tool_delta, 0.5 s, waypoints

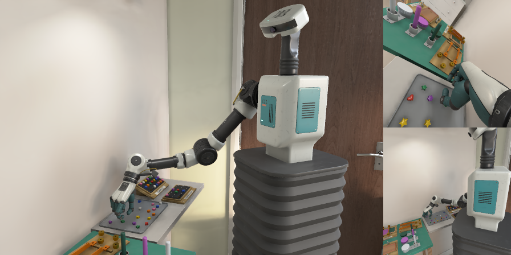R -266 575 1080, -2 100 -4, -43 -4 -90, 12, tips 17 28 107, 18 66 108, 6 43 74, -10 40 66, -21 39 59. Base. Camera 1445, 0 19 98, 100 0 0

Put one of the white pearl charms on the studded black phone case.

R500501500500500500501i500500500m500500500r500500500l500500500 B500500367
